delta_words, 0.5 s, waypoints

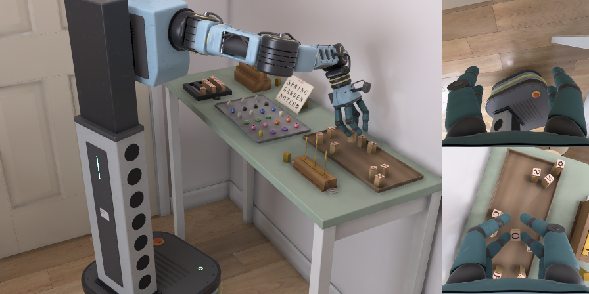R 385 719 1451, 33 88 -33, -71 0 -70, 14, tips 19 -15 131, 19 15 131, -19 16 131, -19 -16 132. L -451 1162 1970, 0 100 0, 96 0 30, 112, tips 19 66 131, 19 -66 131, -19 -66 131, -19 66 131. Base. Camera 1626, -1 47 88, 100 1 0

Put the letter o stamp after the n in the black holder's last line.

R left 50 up 30 away 50 cw 21 open 1t500500500i500500500m500497499r500503499 L right 0 tipaway 0 B500500500
